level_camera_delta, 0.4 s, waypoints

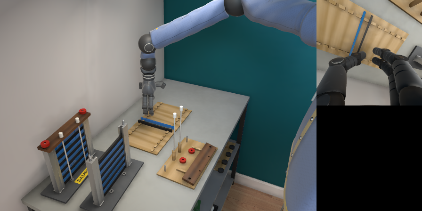R -60 772 1229, -1 100 -7, -14 -7 -99, 17, tips 0 -20 177, 15 19 178, -15 19 178. Base. Camera 907, -1 52 86, 100 2 0

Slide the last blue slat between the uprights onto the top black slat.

R520558558500539500501t500499500i500499500m500500500 B500500500
